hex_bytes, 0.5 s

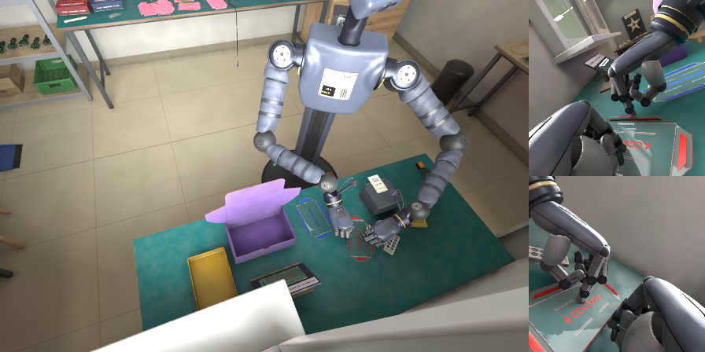R 380 986 376, 25 92 -30, 27 -36 -89, 0, tips 21 44 80, 17 48 125, 6 44 75, -10 41 66, -22 39 60. L 448 993 373, -42 91 -3, 75 36 56, 0, tips 22 -44 80, 17 -48 125, 6 -44 74, -10 -40 66, -22 -39 60. Base. Camera 1784, 5 84 54, 100 -6 0

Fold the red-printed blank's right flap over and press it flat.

8367E9888822837821FFF800800800800800800800800800800800800800800800800800800800800800FFF800800800800800800800800800800800800800800800800800800
